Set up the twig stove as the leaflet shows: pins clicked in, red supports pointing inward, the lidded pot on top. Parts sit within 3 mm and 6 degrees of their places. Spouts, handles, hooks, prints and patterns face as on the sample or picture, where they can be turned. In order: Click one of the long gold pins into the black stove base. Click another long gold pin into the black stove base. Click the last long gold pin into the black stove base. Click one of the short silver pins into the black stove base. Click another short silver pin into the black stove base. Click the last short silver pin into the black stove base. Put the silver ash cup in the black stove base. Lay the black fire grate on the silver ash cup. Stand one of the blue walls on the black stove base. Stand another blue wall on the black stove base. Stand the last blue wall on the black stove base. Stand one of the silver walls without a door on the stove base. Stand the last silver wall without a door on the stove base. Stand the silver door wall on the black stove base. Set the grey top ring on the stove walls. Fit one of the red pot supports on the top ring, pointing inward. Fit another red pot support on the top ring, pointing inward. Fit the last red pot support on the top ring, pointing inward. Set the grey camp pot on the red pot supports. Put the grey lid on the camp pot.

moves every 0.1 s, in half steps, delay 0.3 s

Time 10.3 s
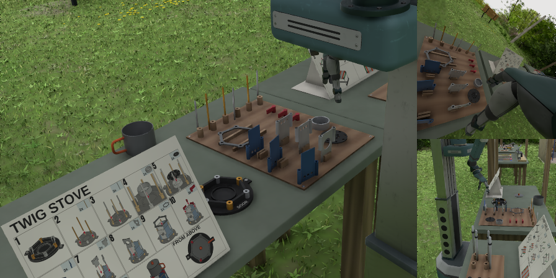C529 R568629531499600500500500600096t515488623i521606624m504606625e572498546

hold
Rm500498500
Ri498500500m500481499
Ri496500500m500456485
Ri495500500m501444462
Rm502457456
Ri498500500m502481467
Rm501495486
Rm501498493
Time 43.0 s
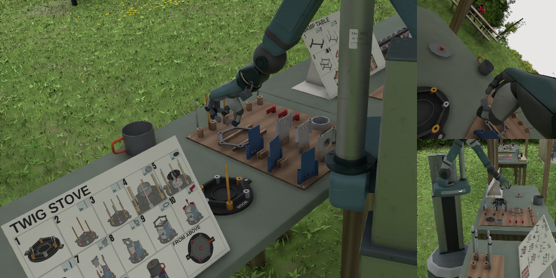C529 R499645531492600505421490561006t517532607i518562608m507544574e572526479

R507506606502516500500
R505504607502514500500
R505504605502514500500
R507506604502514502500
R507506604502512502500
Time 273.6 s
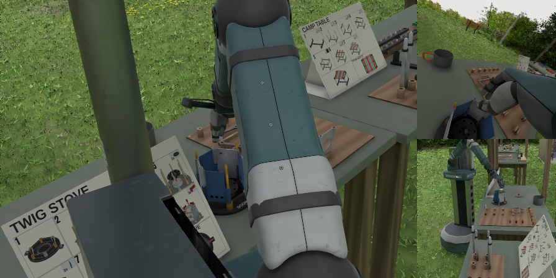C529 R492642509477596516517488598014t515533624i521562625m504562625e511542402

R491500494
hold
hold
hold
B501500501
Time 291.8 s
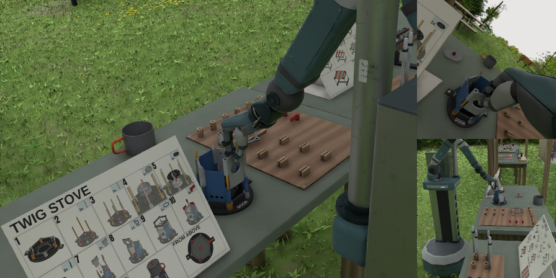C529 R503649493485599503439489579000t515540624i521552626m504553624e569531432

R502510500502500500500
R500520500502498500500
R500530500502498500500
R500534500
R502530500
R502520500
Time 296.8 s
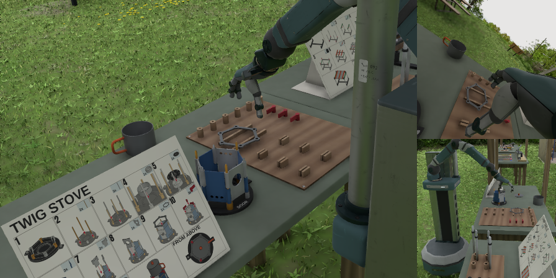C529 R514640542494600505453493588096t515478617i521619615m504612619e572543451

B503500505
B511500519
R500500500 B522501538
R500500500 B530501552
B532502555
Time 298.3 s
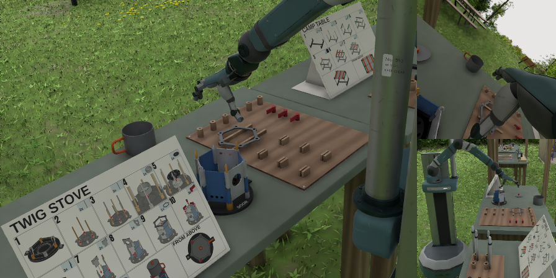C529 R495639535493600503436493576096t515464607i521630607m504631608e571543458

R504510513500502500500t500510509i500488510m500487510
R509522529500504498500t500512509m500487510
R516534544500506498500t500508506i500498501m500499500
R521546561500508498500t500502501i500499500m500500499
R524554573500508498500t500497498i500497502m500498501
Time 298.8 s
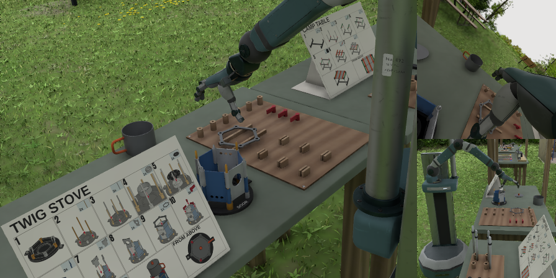C529 R496640536493600503436493577096t515467610i521626611m504626612e571544459

R526558577499508496500t500498499i500497503
R526558577499508496500t500501500i500497503m500496503
R525556573502508498500t500503502
R525552569502506498500t500502501i500498501m500500501
R520540555500504498500t500504502i500495502m500498501
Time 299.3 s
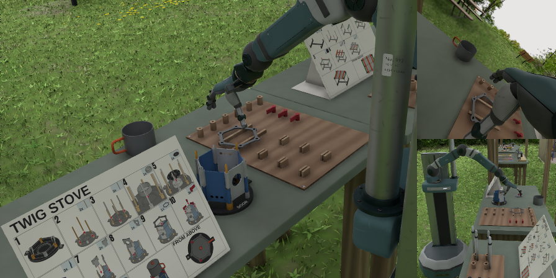C529 R501653553496600502441496581096t515473614i521618616m504619617e569557470

R515530540500504500500t500501501i500499500m500501500
R509516525t500503501i500498501m500499500
R506508513t500499500i500502499m500501500
R505504505500500500500
Rt500499500
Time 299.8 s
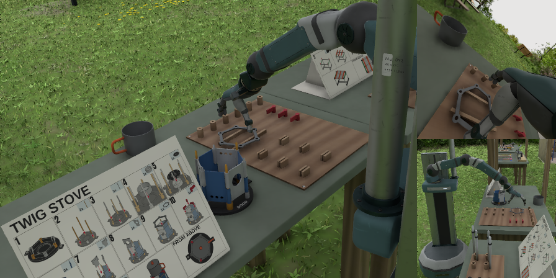C529 R506666569499600502446498584096t515477617i521614618m504617619e569575479

R500498500
hold
hold
hold
hold
R500506500t500502501m500499500
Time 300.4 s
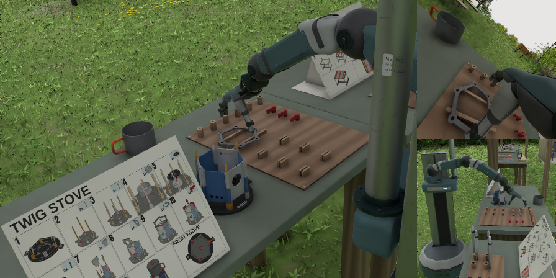C529 R507667571499600502446498584096t515477617i521616618m504618619e570577480

R500516500t500505502i500498501m500497501
R502530500t500502501i500501500m500499500
R502542500t500503502i500498501m500498501
R500544500t500506502i500496502m500498501
R500538500t500508503i500494502m500497501
R500526500m500497501
R502514500t500495498i500502499m500501500
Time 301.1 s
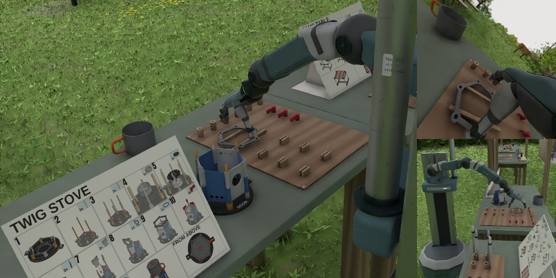C529 R507673571499600502446498584096t515480619i521616618m504616619e569581481

Rt501497499i500501500m500501500
R500502500t500502500i500498501m500499500
Rt500497499i500500501m500500501
Ri500501500
Rt500500502i500499502m500497503
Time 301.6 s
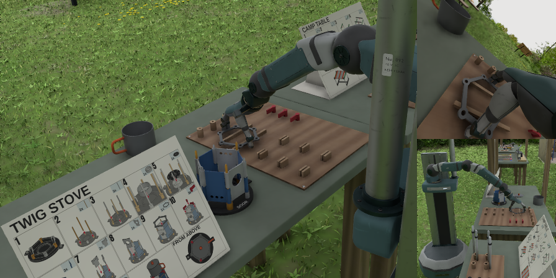C529 R507679571499600502446498584096t515483620i521613619m504614620e569586482

Rt500504503i500496503m500495503
Rt500506503i500495503m500494503
R502500500i500493503m500494502
Rt500507502i500495502m500499500
Rt500511504i500494503m500498500
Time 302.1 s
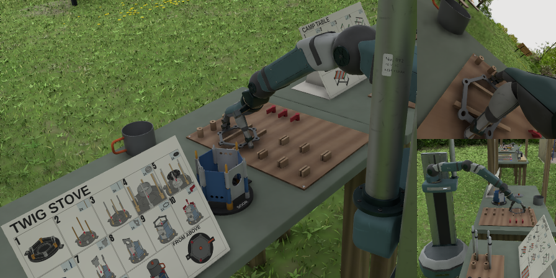C529 R507679571499600502446498584096t515483621i521612621m504611623e569586482

R500500500500500500500t500515505i500492503m500497500
Ri500490503
hold
hold
Rt501515504i500493502
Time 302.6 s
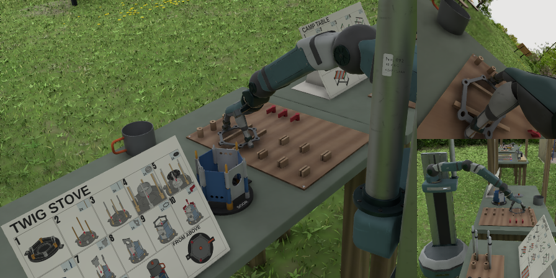C529 R507679571499600502446497584096t515484621i521611622m504610624e569586482

R502500500
R502490500
R502472500
R501454496
R501440482t500506502i500498500m500498501
R501430463500498500500t500507502i500499500m500495501
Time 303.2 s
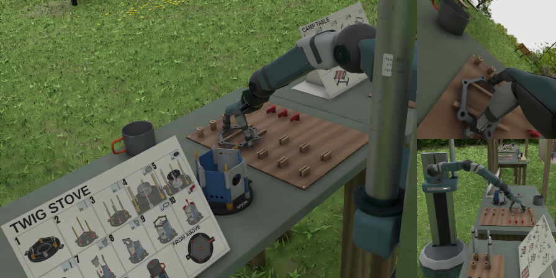C529 R507678571499600502446497584096t515485622i521608623m504609624e569585482

R504428442500496500500t499501499i500501499m500497501
R505436436500494500500t500498499m500494501
R503464461t500496498m500494500
Rt500500499
Rm500495500
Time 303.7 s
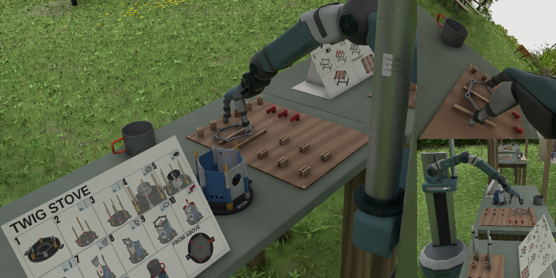C529 R508662563498600503445497583083t515501626i521595627m504603625e570566476

Rt500504500i500506498m500495500
Rt500504500i500509498m500495500
Rt500504500m500495500
Rt500504500m500495500
Rt500504500m500495500
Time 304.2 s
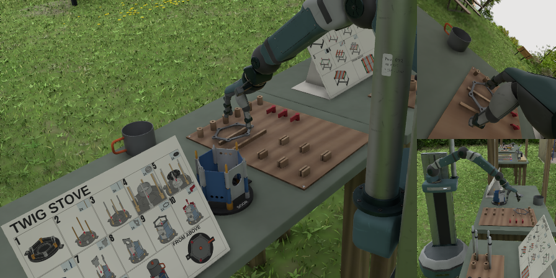C529 R508657559498600503444497582080t515500625i521595627m504595625e571560473

Rt500504500m500495500
Rt500504500m500495500
Rt500503500m500495500
Rt500503500m500495500
Rt500503500m500495500
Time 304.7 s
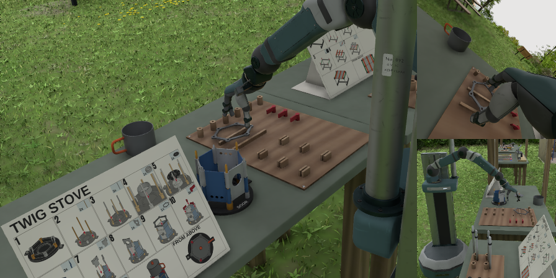C529 R508657559498600502444497582074t515506625i521602625m504588625e571560473

Rt500503500m500495500
Rt500503500m500495500
Rt500503500m500495500
Rt500503500m500495500
Rt500503500m500495500
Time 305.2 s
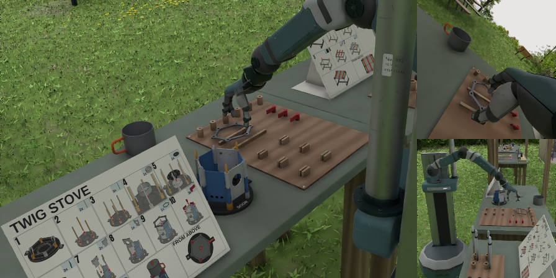C529 R508657559498600502444497582066t515510625i521602625m504580625e571560473

Rt500503500m500495500
Rm500495500
Rt500503500m500495500
Rm500495500
Rt500503500m500495500
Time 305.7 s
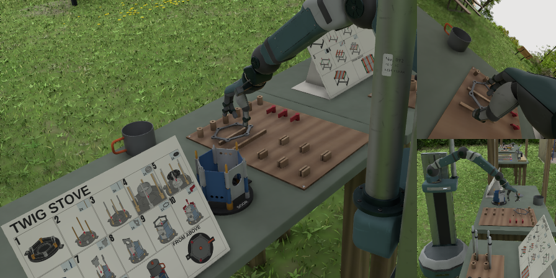C529 R508657559498600502444497582058t515514625i521602625m504573625e571560473

Rt500503500m500495500
Rt500503500m500495500
Rt500503500m500495500
Rt500503500m500495500
Rt500503500m500495500
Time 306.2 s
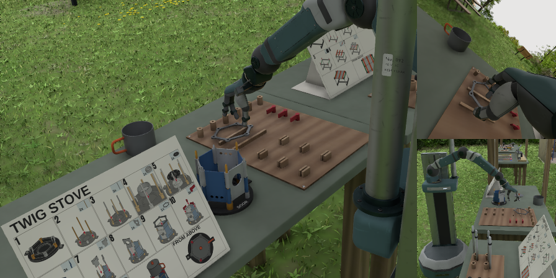C529 R508657559498600502444497582051t515518625i521602625m505565625e571560473

Rt500503500m500495500
Rt500504500m500495500
Rm500495500
Rt500504500m500495500
Rt500504500m500496500
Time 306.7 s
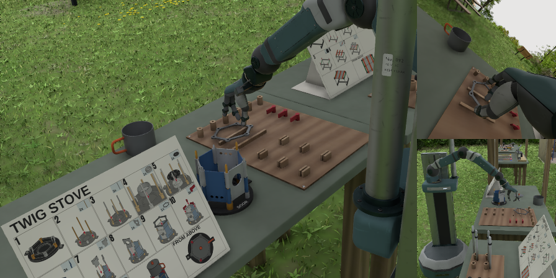C529 R508657559498600502444497582043t516522625i521602625m505558625e571560473

Rt500504500
Rt499504500
Rt499504500
Rt500504500
Rt500504500
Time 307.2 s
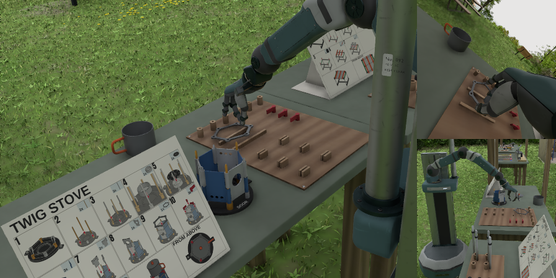C529 R508657559498600502444497582034t516527625i521602625m505551626e571560473

Rt500504500
Rt500504500
Rt500504500
Rt500504500
Rt500504500
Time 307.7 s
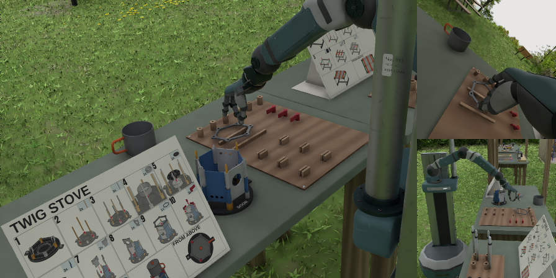C529 R508657559498600502444497582028t515533625i521602625m505551625e571560473

Rt500504500
Rt500504500
hold
Rt500504498i500498501m500498499
Rt500507497i500495502m500497499
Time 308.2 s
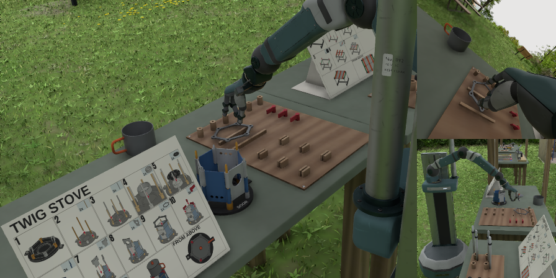C529 R508657559498600502444497582023t515539625i521602625m505551625e571560473

Rt500502500i500497500m499500500
hold
Rt499499501i500502499
hold
hold
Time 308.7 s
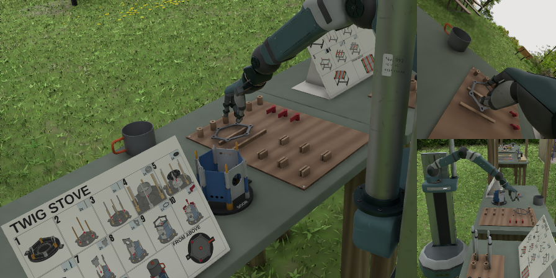C529 R508657559498600502444497582015t516544624i521596627m504550625e571560473

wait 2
Rt500502499i501507498m501498499
Rt500506497i500504499m501497498
Rt501509496i500501500m501496498
hold
Rt499499501i500505499m500499500
Rt499497501
hold
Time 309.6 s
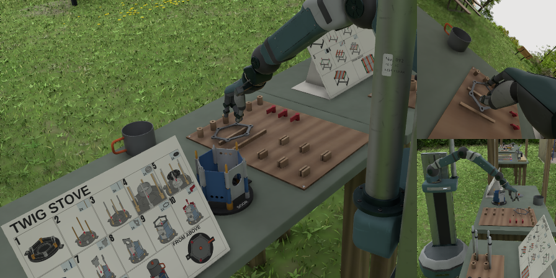C529 R508657559498600502444497582011t516547622i521596627m504550625e571560473

hold
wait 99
R504504499498500498500
R508512497495500497500t498490503i500504499m499510502
R513524496493502495500t498463504i500509496m499537504
R517534495488502492500t499446500i501514494m499558498
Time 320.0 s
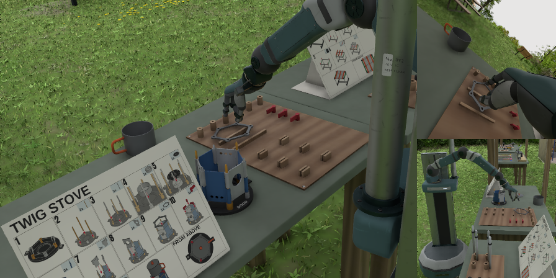C529 R508658559499600502444497582013t517546623i521600626m504549625e571560473

R519538494486502490500t500446494i500512494m501553493
R520534496488502492500t501463492
R516526497491502496500t500480493i500503498m501515495
R510514498495502497500m500505498
R504506499498500498500
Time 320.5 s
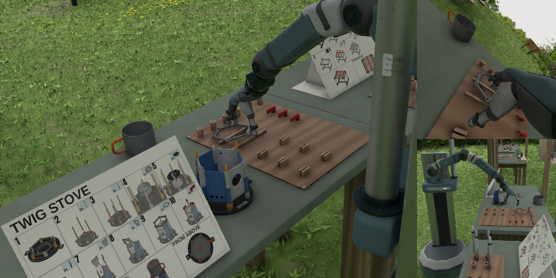C529 R513666557505600493445509583096t515492624i521613620m504607624e571564475

Rt500499499
R500500500
hold
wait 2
R500502500
R500506500
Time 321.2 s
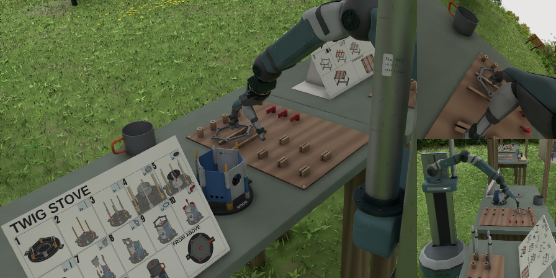C529 R514668557507599489446513583096t515479618i521615619m504615620e571567477

R500514500
R498518502
R498522502
R500524500
R507518495
R514510487
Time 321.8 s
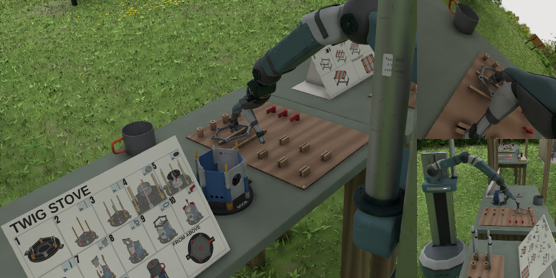C529 R514672557507599489446513583096t515479618i521615619m504615620e570569477

R517504483500502500500
R519500482
R519498482
R521500482
R519500484
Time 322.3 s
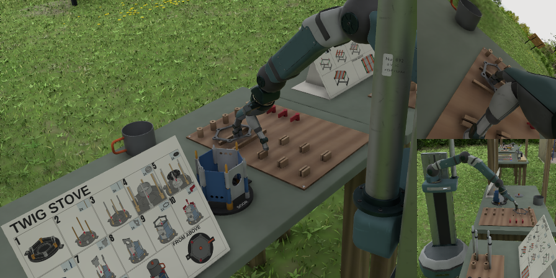C529 R517675554507599489446513583096t515479618i521615619m504615620e571569477

R518500485498502500500
R514498487
R512500490
R509500492
R504498497500500500500
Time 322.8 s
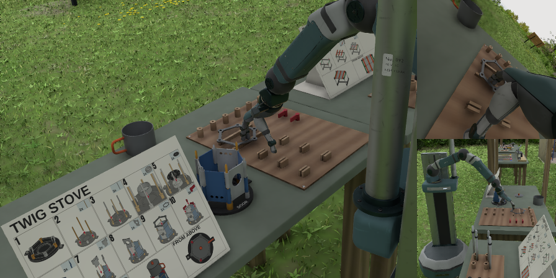C529 R522675550507599489447513584096t515479618i521615619m504615620e573563476

R502500498
hold
R500500500
hold
hold
